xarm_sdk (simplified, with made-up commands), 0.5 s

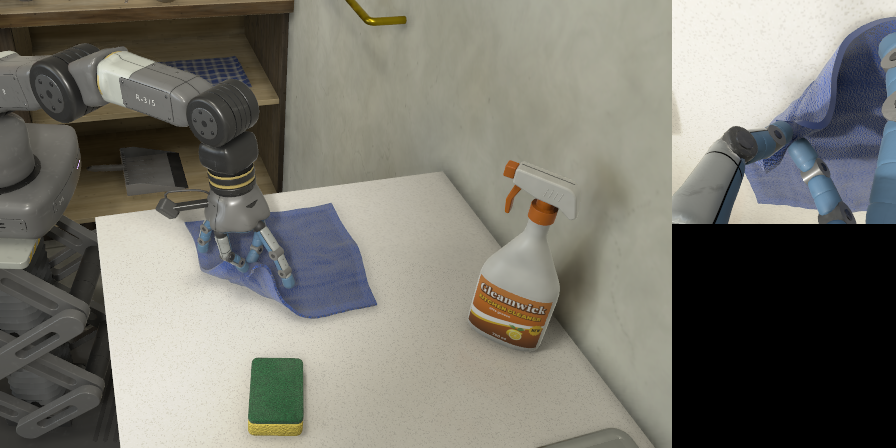R 476 -318 976, 11 -7 -99, 58 81 1, 2, tips 0 -2 123, 76 0 122, 0 14 122, -75 0 122. Camera 523 -1038 1629, 8 78 -62, 100 -4 8
arm.set_servo_cartesian([475.7, -317.9, 975.7, 179.7, 7.7, 144.5])
arm.set_gripper_position(13)
arm.move_thumb(0.0, -1.7, 122.8)
arm.move_index(76.1, 0.0, 121.6)
arm.move_middle(0.0, 13.6, 122.4)
arm.move_ring(-75.3, 0.0, 122.0)

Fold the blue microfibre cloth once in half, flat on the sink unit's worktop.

arm.set_servo_cartesian([495.0, -273.4, 977.6, 179.5, 6.1, 149.2])
arm.set_gripper_position(0)
arm.move_thumb(0.0, 11.0, 114.4)
arm.move_middle(0.0, -4.3, 112.9)
arm.move_ring(-75.4, 0.0, 122.1)
